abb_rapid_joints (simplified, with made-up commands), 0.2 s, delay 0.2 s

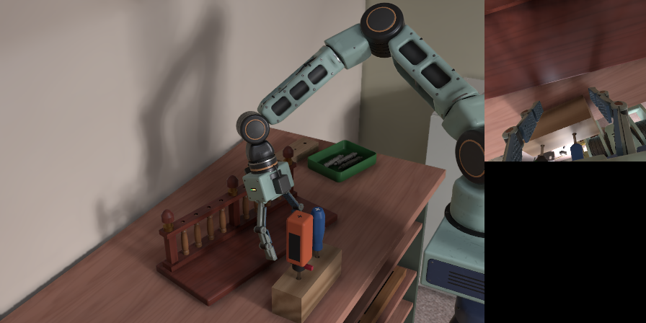R joints 34 62 59 103 -45 66 57, 429 83 62, -34 8 -94, -24 -97 0, 97. Torso joints 430. Base. Camera -139 1143 938, 47 -74 -48, -85 -52 -4
MoveAbsJ [34.2,62.4,58.6,102.6,-44.8,66.3,56.7], v10, fine, tool0;
g_MoveTo 96.6;
Set_torso [429.7];
Set_base [0.0,0.0,0.0];

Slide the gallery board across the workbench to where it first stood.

MoveAbsJ [33.5,63.0,57.6,102.3,-45.3,65.6,56.9], v20, fine, tool0;
Set_base [-0.1,-0.2,0.0];
